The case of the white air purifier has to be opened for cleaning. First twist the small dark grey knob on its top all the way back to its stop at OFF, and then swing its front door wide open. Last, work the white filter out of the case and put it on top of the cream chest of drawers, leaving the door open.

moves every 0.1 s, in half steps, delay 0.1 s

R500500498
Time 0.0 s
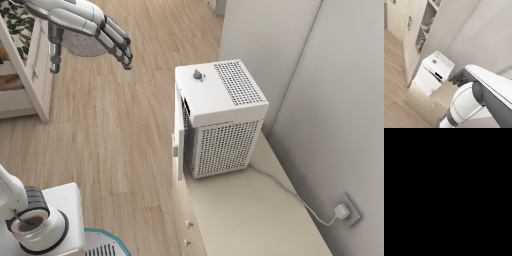C548 R441601396501600500594499534137t521485675i530648677m506649678r482650673l460647646e372628350

Ri499500500m500497500
Ri497500500m500473498r500485502l500497502
Ri494500500m501438479r501441491l502469509
Ri493500499m502425446r502417458l509424494
Rm503449441r503434425l510416453
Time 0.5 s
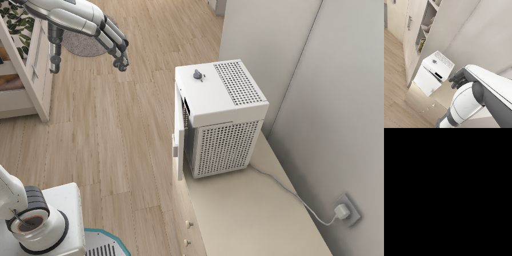C548 R441601396501600500594499534125t521485675i526649677m506613672r482622674l461636651e371628350

Rm502480460r502472437l506450436
Rr501496470l501489454
Rm500499491l500502481
Rr500500497
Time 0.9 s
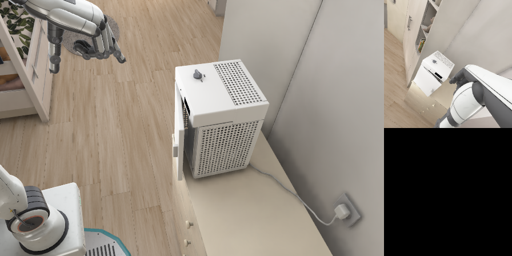C548 R441601396501600500594499534097t521484675i522643678m509562612r485557597l469554592e371628350

R502494498m500500496l501500497e502494502
R502480498l501501498e502480500
R500464500e502466502
R500454498e504458504
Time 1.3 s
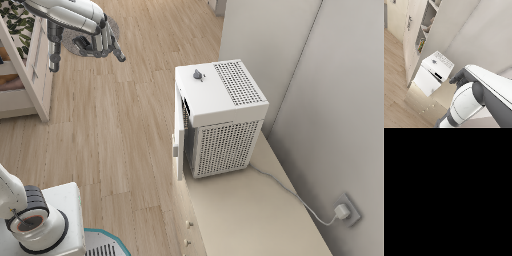C548 R441600396501600500594499534097t521484675i522643678m509562606r485557594l470555586e372626351

R500458498e500458500
R500470498e493466495
R500486498e493482495
R500496498
